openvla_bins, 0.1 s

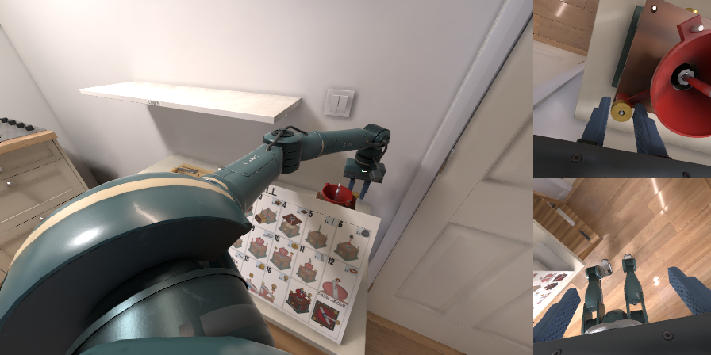R 382 121 68, 0 83 56, 54 47 -69, 110. L 307 56 667, 1 82 57, -94 -19 29, 29. Base. Head 57 34. Camera 557, 0 -83 -56

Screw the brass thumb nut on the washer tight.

128 128 128 128 128 128 255 128 128 128 127 91 103 68 128 128 128 128 128
